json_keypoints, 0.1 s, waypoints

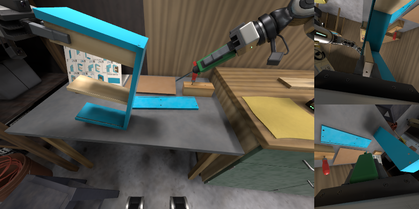R 490 -184 314, 26 68 -69, -68 63 37, 42. L 432 226 399, -4 -95 -31, 100 -5 0, 16. Base. Head 0 44. Camera 122 0 460, 72 0 -70, 0 -100 0
{"right": {"points": [458.6, -265.3, 395.9, 510.7, -203.2, 302.2, 468.7, -164.1, 325.2]}, "left": {"points": [437.2, 340.1, 436.8, 449.7, 225.4, 399.3, 414.0, 227.1, 399.3]}, "base": [0.0, 0.0, 0.000], "head": [0.000, 0.770]}

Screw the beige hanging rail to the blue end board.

{"right": {"points": [443.7, -315.9, 420.4, 488.5, -296.1, 307.8, 462.5, -252.6, 316.9]}, "left": {"points": [428.9, 263.6, 460.8, 433.5, 157.0, 405.0, 413.6, 158.1, 404.8]}, "head": [-0.001, 0.763]}
